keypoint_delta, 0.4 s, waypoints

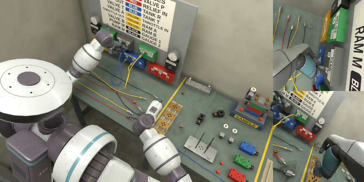R 139 1121 677, 24 90 35, 51 -43 75, 19, tips 24 31 133, 25 85 135, 9 54 92. L -69 1048 1141, 82 47 33, 55 -82 -19, 0, tips 20 -45 152, 24 -74 155, 9 -56 79. Base. Camera 2067, 1 80 59, 100 -2 0

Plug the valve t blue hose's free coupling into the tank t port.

R500500500497501498501497505t500499500i500500500m500500500 L509497508t509455475i510549471m500500500 B500500500
